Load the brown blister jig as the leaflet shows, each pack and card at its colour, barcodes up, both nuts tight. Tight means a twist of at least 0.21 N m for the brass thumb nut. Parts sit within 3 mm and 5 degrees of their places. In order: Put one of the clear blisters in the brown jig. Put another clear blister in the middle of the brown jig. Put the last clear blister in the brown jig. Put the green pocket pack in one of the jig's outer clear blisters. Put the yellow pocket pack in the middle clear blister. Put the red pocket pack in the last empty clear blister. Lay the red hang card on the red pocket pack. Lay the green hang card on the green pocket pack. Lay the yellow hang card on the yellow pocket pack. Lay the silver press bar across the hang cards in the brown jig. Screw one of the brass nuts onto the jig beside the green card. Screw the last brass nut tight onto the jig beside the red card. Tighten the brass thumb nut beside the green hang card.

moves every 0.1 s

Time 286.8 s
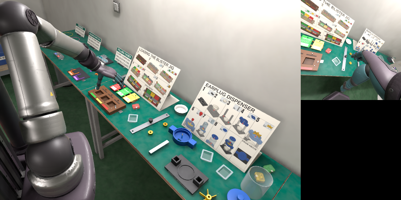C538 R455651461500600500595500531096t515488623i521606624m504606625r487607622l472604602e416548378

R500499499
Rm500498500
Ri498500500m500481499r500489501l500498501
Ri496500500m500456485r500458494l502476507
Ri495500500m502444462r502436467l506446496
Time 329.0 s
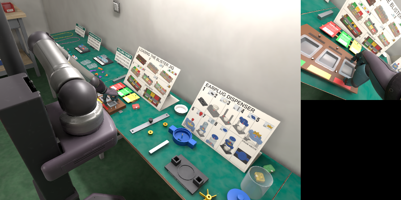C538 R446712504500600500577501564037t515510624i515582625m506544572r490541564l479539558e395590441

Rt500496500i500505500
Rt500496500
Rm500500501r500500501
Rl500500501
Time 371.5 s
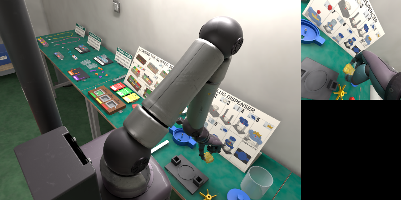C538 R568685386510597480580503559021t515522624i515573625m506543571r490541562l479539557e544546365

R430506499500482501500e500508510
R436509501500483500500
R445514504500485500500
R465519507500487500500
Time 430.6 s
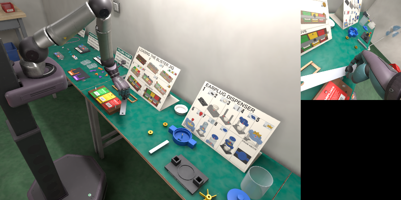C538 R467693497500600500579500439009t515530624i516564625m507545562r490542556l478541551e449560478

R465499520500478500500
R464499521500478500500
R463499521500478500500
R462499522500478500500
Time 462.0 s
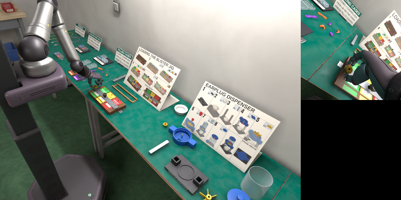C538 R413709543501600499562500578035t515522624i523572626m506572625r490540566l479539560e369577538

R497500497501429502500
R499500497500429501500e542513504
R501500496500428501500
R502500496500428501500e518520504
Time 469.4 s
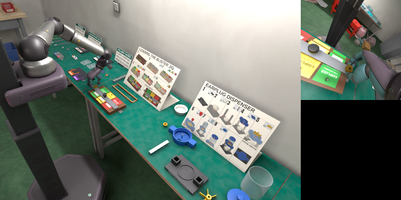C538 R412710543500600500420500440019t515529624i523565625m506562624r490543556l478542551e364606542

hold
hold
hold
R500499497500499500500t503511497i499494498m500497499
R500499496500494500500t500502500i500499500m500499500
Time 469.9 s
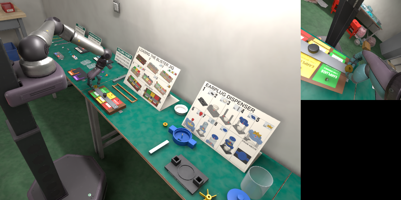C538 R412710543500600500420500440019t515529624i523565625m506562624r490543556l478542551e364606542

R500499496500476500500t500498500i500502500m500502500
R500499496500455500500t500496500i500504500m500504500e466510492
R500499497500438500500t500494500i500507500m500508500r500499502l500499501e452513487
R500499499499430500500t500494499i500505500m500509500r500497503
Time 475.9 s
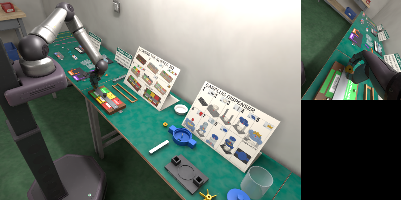C538 R412709543500600500447500585020t514528624i524563625m506563625r490540558l479540552e386586540

R499498498500573500500
R499499498500572500500t503520494r500501499l500501499e480482497
R499498498500572500500
R500498498500572500500e456484496
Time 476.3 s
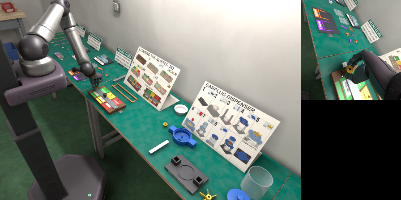C538 R412709543500600500525500597020t514528624i523563625m506563625r490541557l478541551e381579539

R500498498500572499500r500502499l500501499
R500499497500570499500e430493490
R499499497500568499500e413503484
R499499497501562500500t503520494i499493498m500493497
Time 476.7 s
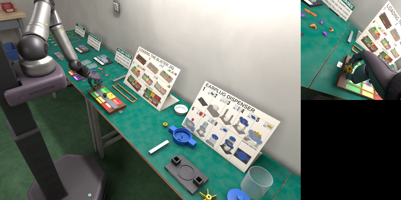C538 R413709542501600499586500551020t515528625i524564625m506562625r490543556l478542551e362577537

R499499497501555500500t502520494
R498499498501549501500t501519494e385563455
R497499500501548501500m500495498e395582450
R497499501501551500500
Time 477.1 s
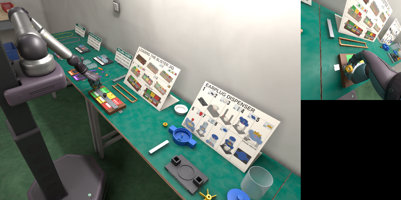C538 R412710542499600500600501496019t515528624i524564625m505562624r490543556l478542551e329591528

R498498501500556499500
R499498500499562499500
R500499499499567499500t502519494i498491497m501492497
R500499499499570499500
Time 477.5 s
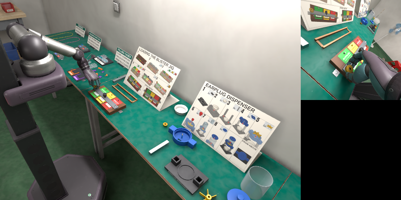C538 R412710543499600501574501433019t514529624i524564625m506563625r490543556l478542551e322610523

R500499499499572500500e551509535
R500499499499573500500
R500499499499573501500t503519494i498490497
R500499498499573501500e564494530
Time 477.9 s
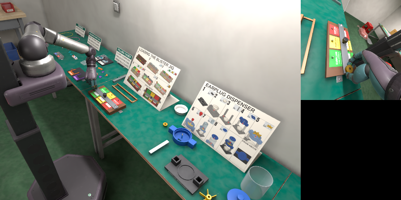C538 R412710543501600500502500400019t514529624i525564625m506563625r490543556l478542551e339612534

R500499498500572501500
R500498498500572501500t504520494e560490520
R500498498500569501500
R500498498500550501500
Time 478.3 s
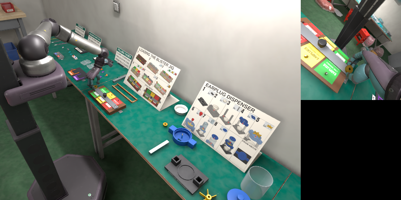C538 R412710543501600500431501428019t514529624i525564625m507563625r490543556l478542551e359608541

R500498498500529501500
hold
hold
Rt504518495i498492498m499493498
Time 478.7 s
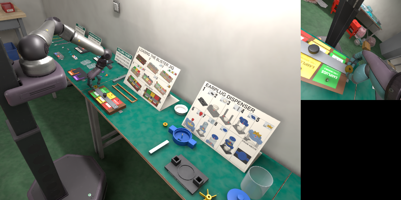C538 R412710543500600500420500440020t514529624i525564625m506563625r490543556l478542551e364606542

Rt505519494i497491497
R500499498500499500500t502510498i499495499m500496499
R500499498500498500500t499500500i501500500m501500500
R500499498500486500500t499498500i501502500m501503500e490507498
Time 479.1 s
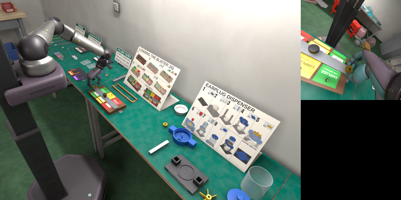C538 R412709543500600500421500439022t514527625i525565625m506563625r490543556l478542551e364606542

R500499497500466500500t499496500i500504500m501505500
R500499498500446500500t500494500i500507500m500508500r500499502l500499501e458514489
R499499499500435500500t501495500i499506500m500508500r500497503l501497503
R499499500500431500500m500505500r500498506l501498505e441512479
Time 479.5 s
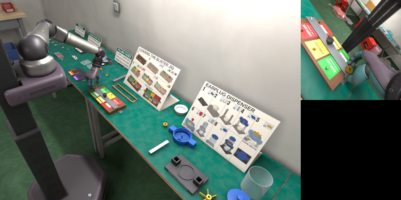C538 R412709542500600500466500406035t514521625i525571625m506572625r490541558l478540553e354610539

R500500499500430500500t501500500i499501500m500501500r500499504
R500499500500430499500r500500503l500500502e437508469
R500499499500430499500r500500502l500500503
R500499499500429499500r500500502e440502461
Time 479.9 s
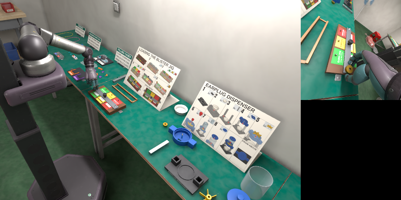C538 R412710543499600501543501410035t514522625i524572625m506572625r490540562l478539557e334612531

R499499499500429499500r500500502l500500503
R500499499500430499500r500500502
R500498499500433499500r500500502e474475480
R500499498500437499500r500500502l501500501
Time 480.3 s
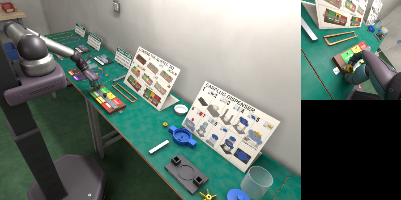C538 R412710543499600500594501467035t514522625i524572625m506572625r490540565l478539559e320608521

R501499497500445499500
R502499496500452499500e569421541
R502498497500455498500
R501497501501451499500
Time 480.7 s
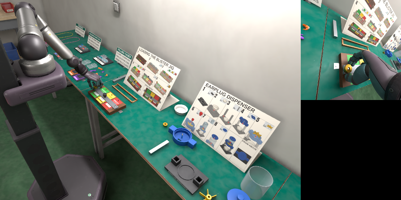C538 R413710541500600497597500523035t514522625i524572625m506572625r490540566l479539560e337586531

R498497503502445500500
R497497504502439502500
R496499503502435502500
R496499501502432503500
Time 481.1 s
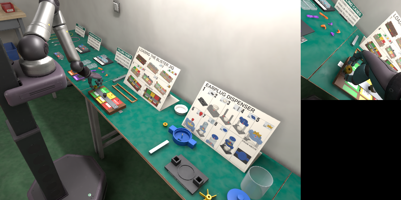C538 R413709543502600499561500579035t514522625i524572625m506572625r490540566l479539560e368576538

R497500498501431502500e555512506
R498500496500430502500
R499500496500430501500e531518503
R501500496500430501500e520519504
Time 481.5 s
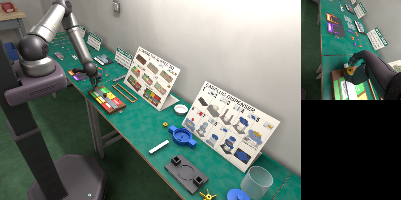C538 R411709543501600500486500599035t514522625i524572625m506572625r490540566l479539560e383580539

R502500496500430501500e509522505
R503500496499430500500
R503500496499430500500
R503500496499430499500
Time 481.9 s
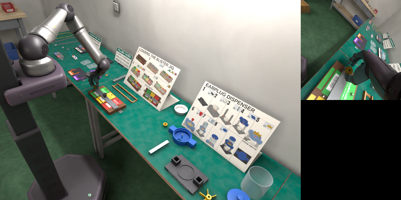C538 R411709543500600501420499560035t515522625i524572625m506572625r490540566l479539560e386587541

R502500497499430500500e484525504
R502500498499430500500
R501500498499430500500
R501499498500430500500e465522501
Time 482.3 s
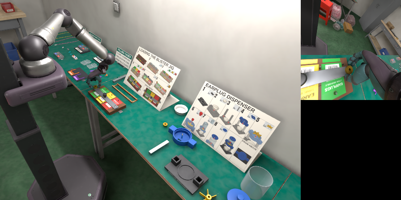C538 R412709543500600500401500484035t515522625i524572625m506572625r490540566l479539560e380594542

R501499498500430500500
R501500498500430500500
R500499499500431499500
R500499500499446499500
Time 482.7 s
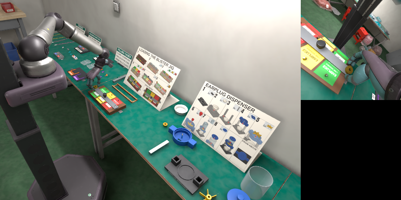C538 R412709542500600501442500419035t515522625i524572625m506572625r490540566l479539560e366600542

R500499500499468499500
R500499500500486500500
R501500499500496500500
hold
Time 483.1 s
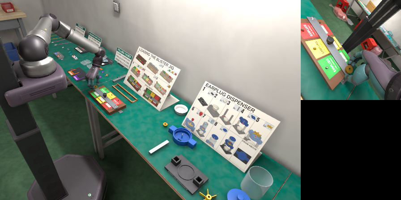C538 R412709543500600500459500409035t515522625i524572625m506572625r490540566l479539560e360601541

hold
R499499498500502500500t500506500i500492500m500495500
R500499498500506500500i500490500
R500500498500525500500i500495500m500495500
R500500499500546500500t500500499i500496500m500495500
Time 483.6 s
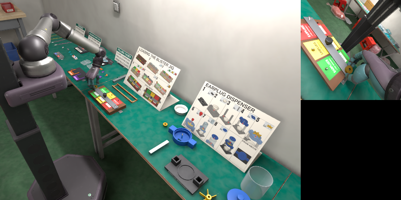C538 R412709543500600500452500413025t514525625i524564625m506567625r490540566l479539560e362601541

R500500499501563500500t501500500i499500500m500495500
R500499498501570500500t502510498i499496499m500497499r500500499l500500499
R500499499501572500500t502519495i499492497m500495497r500500497l500500497
R500499499500573501500t503525492i499488496m499491495e536480499
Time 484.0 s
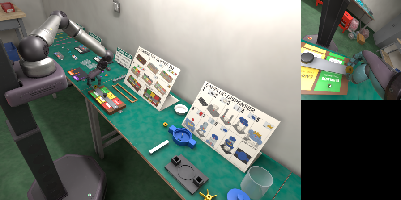C538 R412710542501600500405501468021t514527624i524563625m506564625r491540565l479539559e376597542

R500499499500573501500t504524492i498488496r500500497
R499498499501573501500i498488496m499491496r500500497l501501498
R499498499501573500500l501501498e519476495
R499498499501573500500r499500497l501501498
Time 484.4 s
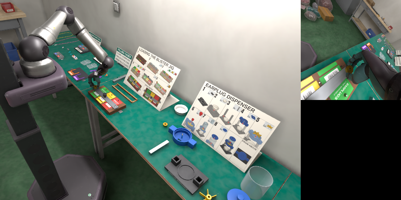C538 R412710543500600500412500548019t513528624i524563625m506563624r491540561l479540555e385589541

R499498499500572500500m500492497r499500497l500500498e505477495
R499498499500572500500
R500499499500572500500t505522493m500493497r500501497l500500498e488480497
R500498498500573500500
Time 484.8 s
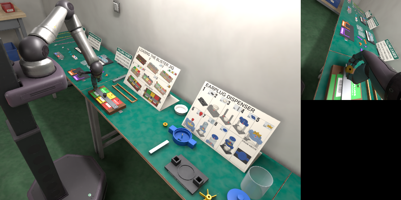C538 R412710543500600500475500597019t513528624i524563625m506563624r490540558l479540553e386582539

R500498498500573500500t505521494i497489497m500494498l500501498e467484497
R500498498500572499500t505520494r500501499
R500499498500571499500i498489497m500495498
R499499497500570499500t504519495i498490497r500502499l500501499e425495490
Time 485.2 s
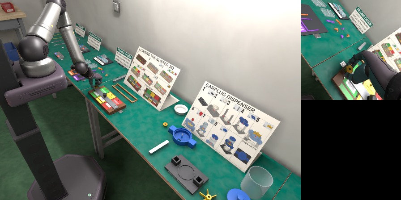C538 R412710543500600500554500584020t515528624i524563625m506562624r490541556l478541551e374577539

R499499497500565499500t503518495m500496499e413504485
R499499497500559499500m500497499
R499500497500553500500t501517495
R498500498501549501500i499490497m500498499e387562457
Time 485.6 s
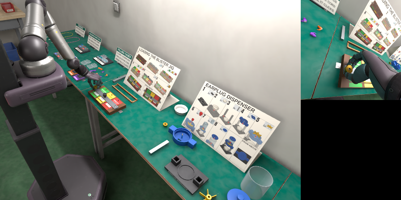C538 R413710542501600499595500530020t517527624i523563626m506561624r490543556l478542551e347580534

R497499501501547501500t500516496m500499500e401574454
R497498501501546500500t500516495
R498499501500552499500
R499499500499560499500
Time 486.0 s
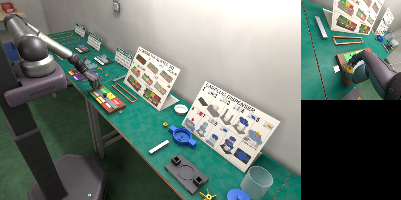C538 R412710542499600501597501476019t514529624i525564626m506563625r490543556l478542551e321602523

R500499500499568499500
R500499499499571500500t504514496i497489496m500495498
R501499499499572500500
R501499499499573501500e560503537
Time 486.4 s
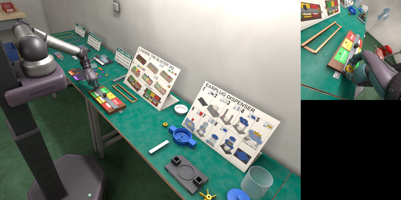C538 R412710543500600501553501415019t514529624i524564626m506563624r490543556l478542551e329611528

R501499499499573501500t504517495i498487496
R501499498499573501500t504519495e565498530
R501499498500573501500t504519494m500495498e561498524
R501499498500571501500i498487496
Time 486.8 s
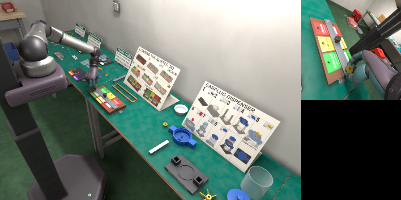C538 R412710543501600500473500404019t514529624i524564625m506563624r490543556l478542551e349611538

R501499498500554501500m500496499
R500499498500532501500t504518494e526496507
hold
Rt504518495i498488496
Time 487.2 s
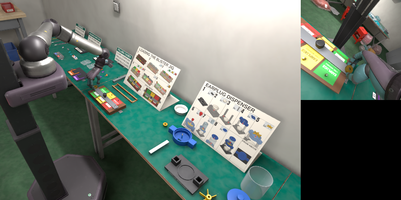C538 R412710543500600500432500427019t514528624i524563625m506562624r490543556l478542551e360609541

Rt504518495m500497499
hold
Rt503511497i498493498m500498499
Rt500502500i500499500m500499500
Rt500498500i500502500m500502500
Rt500497500i500504500m500504500
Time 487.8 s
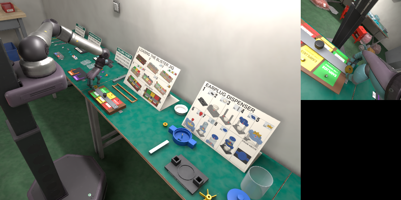C538 R412710543500600500431500427023t513526624i525564625m506563625r490543556l478542551e360609541

Rt501494500i500509500m500509500r500499501l500499501
Rt502494500r500499502
Rt501497500i500505500r500498506l501498505
Rm500502501r500499504l501499503
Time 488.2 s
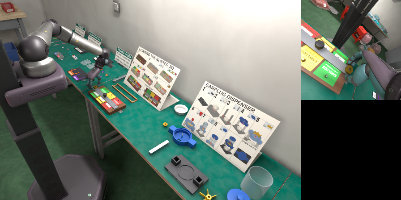C538 R412710543500600500432500427036t515520624i524572626m506571625r490541560l478540554e360609541

R500499499t500501500i499500500r500497504l501499506
Rr500498503l500499504
Rr500499503l500499504
Rr500500502l500500502
Rr500500502
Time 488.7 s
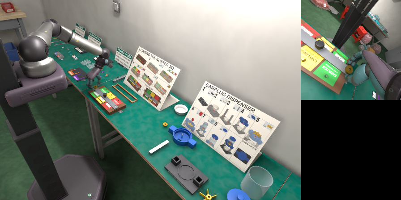C538 R412710543500600500432500427036t515521624i524572626m506572626r491539565l478539559e360609541

Rr500500502
Rt500499500i500501500m500501500r500501501
R501493498r500501501
R503485497500499500500
R511475492500495500500
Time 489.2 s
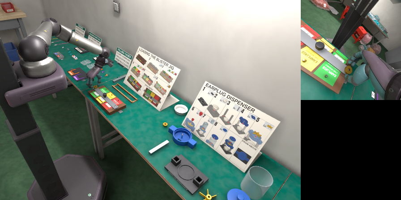C538 R412707542500600500432500427037t515521624i524573626m506573626r491540566l479539559e360608541

R521470486500491500500e499489500
R537470476500486500500
R552474467500481500500
R563482460500477500500e522504504
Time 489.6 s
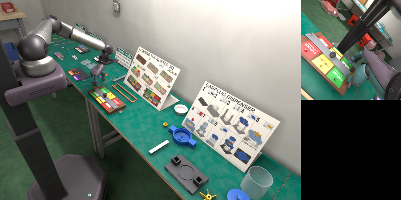C538 R425698535500600500445500416037t515520624i524573626m506573626r491540566l479539559e362604541

R569488456500475500500e526509504
R571494455500473500500e527515503
R572496454500472499500
R573498454499470499500
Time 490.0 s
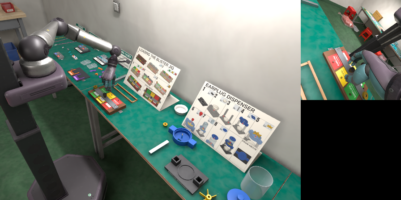C538 R447696520499600501472501404037t515520624i524573626m506573626r491540566l479539559e371608542

R573499454499469499500e533514500
R573500454500469499500e537513499
R573500453500468499500e539510498
R573500453500468499500e544508496
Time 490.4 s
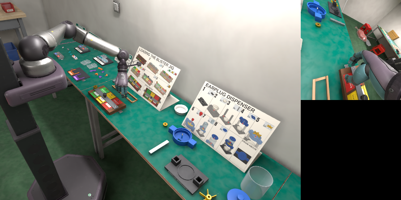C538 R471696504499600500507500400037t515520624i524573626m506573626r491540566l479539559e383611542

R573499454500468499500e548504494
R573499454500469499500
R573500454500469499500
R573501454500469499500
